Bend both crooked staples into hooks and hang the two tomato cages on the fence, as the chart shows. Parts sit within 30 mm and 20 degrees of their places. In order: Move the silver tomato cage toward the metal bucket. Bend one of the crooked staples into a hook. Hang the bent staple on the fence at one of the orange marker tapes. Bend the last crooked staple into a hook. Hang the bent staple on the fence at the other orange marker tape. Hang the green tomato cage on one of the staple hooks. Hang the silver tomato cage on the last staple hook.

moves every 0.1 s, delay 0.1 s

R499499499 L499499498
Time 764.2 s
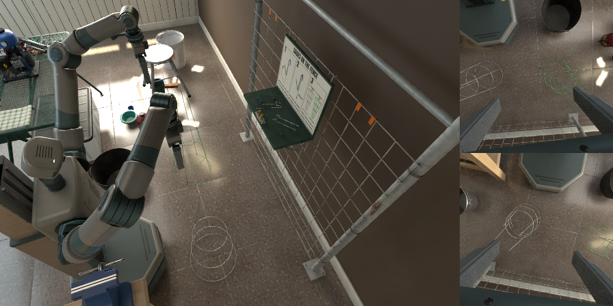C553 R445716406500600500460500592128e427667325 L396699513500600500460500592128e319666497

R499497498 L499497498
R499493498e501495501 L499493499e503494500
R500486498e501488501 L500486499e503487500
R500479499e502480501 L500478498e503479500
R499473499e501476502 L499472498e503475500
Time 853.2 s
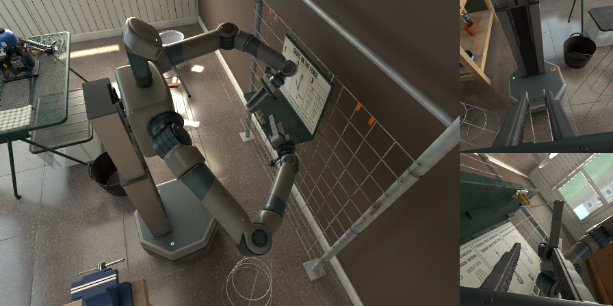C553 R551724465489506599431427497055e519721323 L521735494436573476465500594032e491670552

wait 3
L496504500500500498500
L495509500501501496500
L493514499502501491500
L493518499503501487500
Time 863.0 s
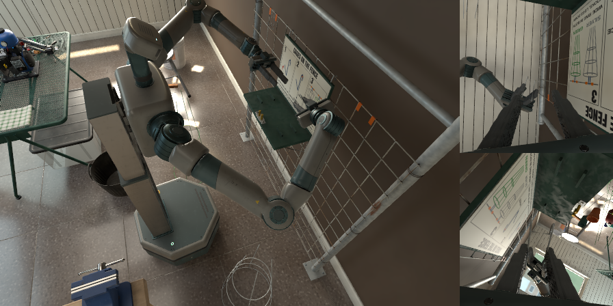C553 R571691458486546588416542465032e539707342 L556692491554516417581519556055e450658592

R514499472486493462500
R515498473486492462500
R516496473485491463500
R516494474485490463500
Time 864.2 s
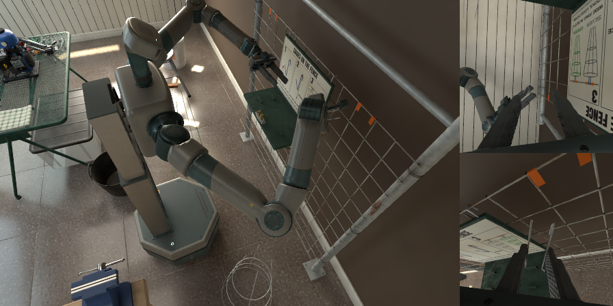C553 R591685431547567558519556420032e535692330 L556692491554516417581519556055e450658592

R525479477479499465500
R526477477478501466500
R527475478477504468500
R531478484481505473500
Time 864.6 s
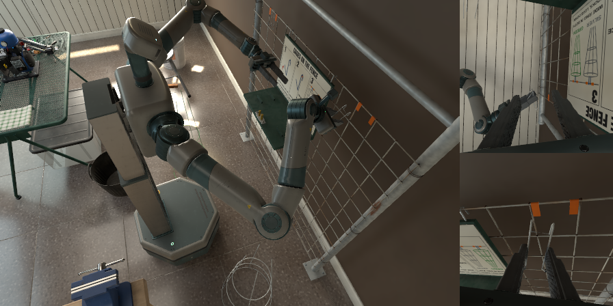C553 R599679424569556546536528411032e532690327 L556692491554516417581519556055e450658592

R534483491485505480500
R533490499491504488500
R527495505496502494500
R517498505
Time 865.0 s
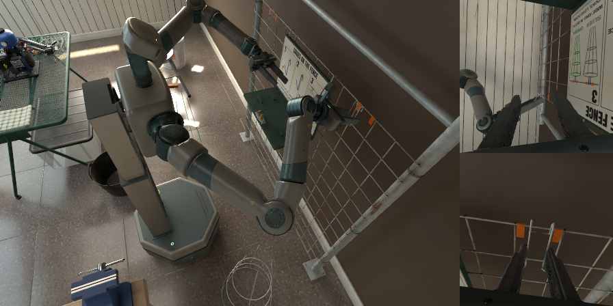C553 R612673421585543531535500406032e535689330 L556692491554516417581519556055e450658592

hold
hold
hold
hold
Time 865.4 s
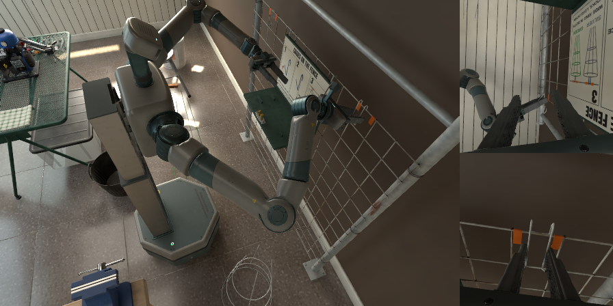C553 R615673422585542531534499406032e536690332 L556692491554516417581519556055e450658592

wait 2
R502500502
R507501504
R514503506
R518504508500501501500
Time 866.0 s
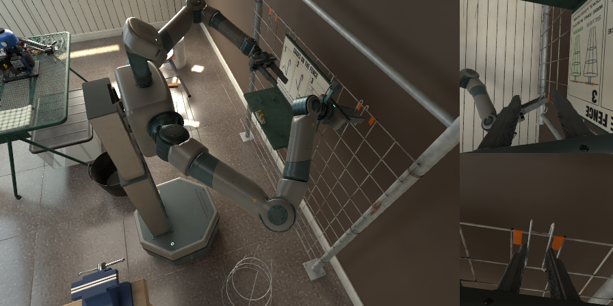C553 R616673422585542531534500406032e537690333 L556692491554516417581519556055e450658592

R518504508
R514503507
R508505504
R502509502
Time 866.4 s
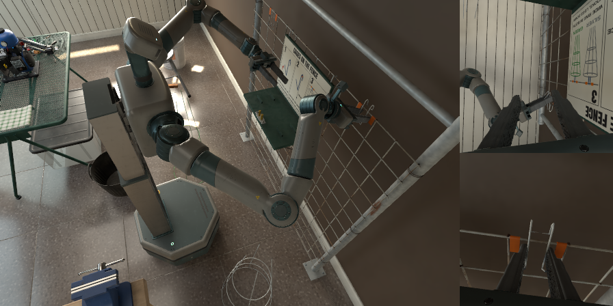C553 R623675425585543530534500406032e539691337 L556692491554516417581519556055e450658592

R500514500
R499518500
R499518501
R499515501
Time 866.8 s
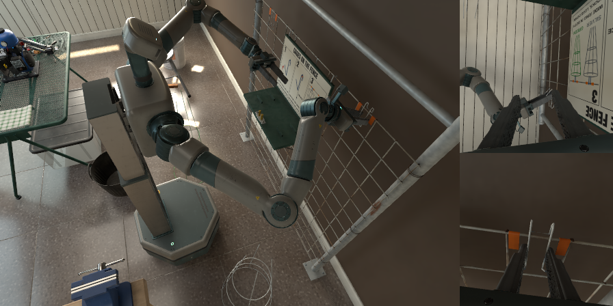C553 R624680425585543530534500406032e539693337 L556692491554516417581519556055e450658592

R499508500
R499503500500500500518
hold
hold
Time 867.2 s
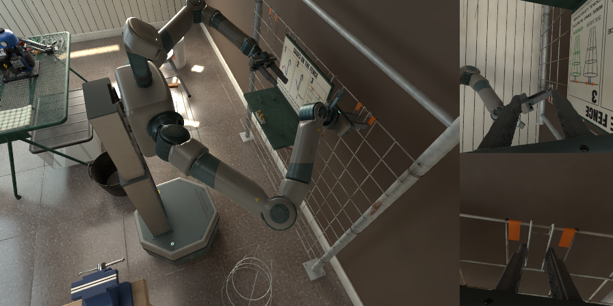C553 R624684425585543530534500406034e538695335 L556692491554516417581519556055e450658592

hold
R497499500 L497499502500501500500
R490498497 L489496509501506500500
R480497494 L479491519502512500500
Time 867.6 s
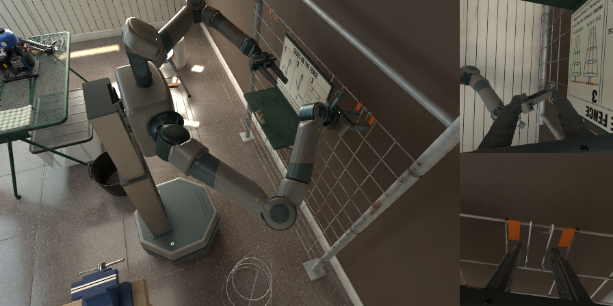C553 R624684425585543530534500406050e538695335 L556692491554516417581519556055e450658592

R466496489 L465484532504520500500
R456497486500500500495 L452481544505526500500
R456506485503503502500 L444478552505531500500
R463519487508506505500 L441478556505533500500
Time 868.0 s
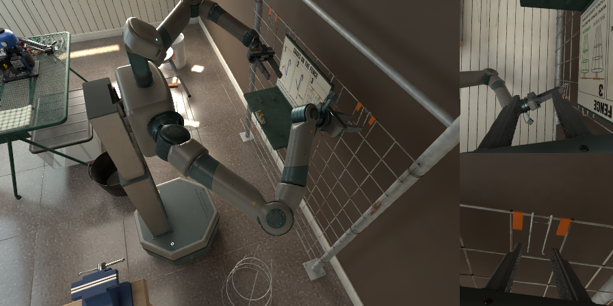C553 R617683423585543530534500406050e534694330 L548689498540518410588518543055e445650592

R477541491516511509500 L441478558504534500500e500501500
R489558494522516512500 L443479558504533500500e506505499
R497571496526519514500 L448480553503531500500
R500572497527520514500 L454482546502527500500
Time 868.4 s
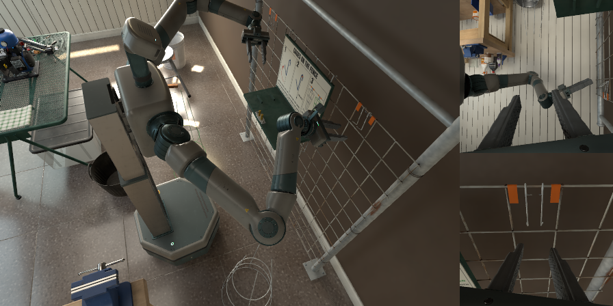C553 R606695418585545528522517404045e529697324 L527681518501524403599516505055e442647593

R500563497524518512500 L467487531501519500500
R499548497519515510500 L481493517500511500500
R499528498511509506500 L491496506
R499513499
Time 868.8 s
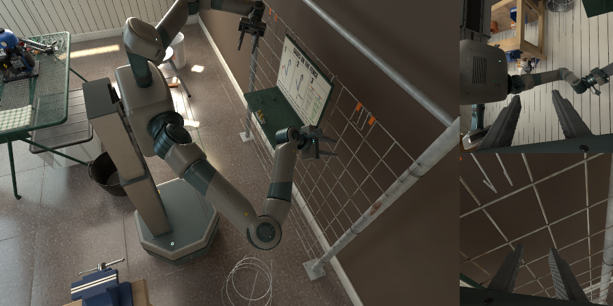C553 R606715417583550524500543410045e526707323 L515676530479526406597516483055e444648592

L498499500500501500500
hold
hold
hold
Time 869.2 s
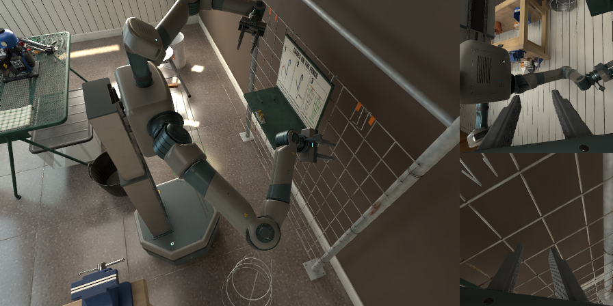C553 R606720417582552523493549413045e525708324 L514676531476525406597516480055e445648592

L498499500 B498501503
B492504511
B482508524
B473513536
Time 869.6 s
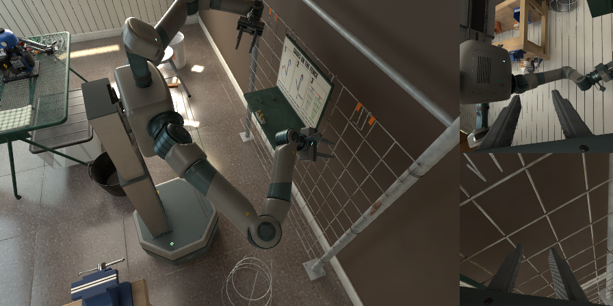C553 R606721421581553525495549413045e526708325 L511676533478525406597517482055e441648592

B464517548
B457520557
R497498501 B450521566
B446523572
